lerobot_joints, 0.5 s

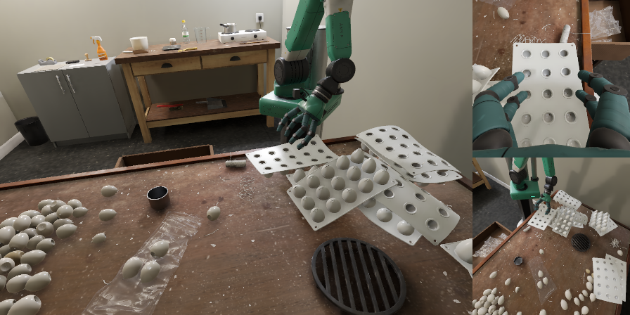R joints -53 24 138 -70 43 -112, 383 160 107, 52 -38 -77, -64 -76 -5, 85, tips 18 -50 146, 18 50 147, -18 51 147, -18 -51 147. Torso joints 705. Camera 1090 488 520, -66 -53 -53, -59 81 -7
{"j1.pos": -52.8, "j2.pos": 23.9, "j3.pos": 138.0, "j4.pos": -70.3, "j5.pos": 42.9, "j6.pos": -112.3, "grip.pos": 67, "thumb_x.pos": 18.4, "thumb_y.pos": -50.4, "thumb_z.pos": 146.4, "index_x.pos": 18.4, "index_y.pos": 50.4, "index_z.pos": 146.8, "middle_x.pos": -18.4, "middle_y.pos": 50.7, "middle_z.pos": 146.7, "ring_x.pos": -18.4, "ring_y.pos": -50.7, "ring_z.pos": 146.7, "t1.pos": 704.5}

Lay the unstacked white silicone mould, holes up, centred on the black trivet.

{"j1.pos": -54.4, "j2.pos": 27.3, "j3.pos": 137.0, "j4.pos": -72.3, "j5.pos": 40.3, "j6.pos": -110.1, "grip.pos": 68, "thumb_x.pos": 18.4, "thumb_y.pos": -50.5, "thumb_z.pos": 146.4, "index_x.pos": 18.4, "index_y.pos": 51.1, "index_z.pos": 146.6, "middle_x.pos": -18.4, "middle_y.pos": 51.1, "middle_z.pos": 146.6, "ring_x.pos": -18.4, "ring_y.pos": -51.1, "ring_z.pos": 146.6, "t1.pos": 704.5}
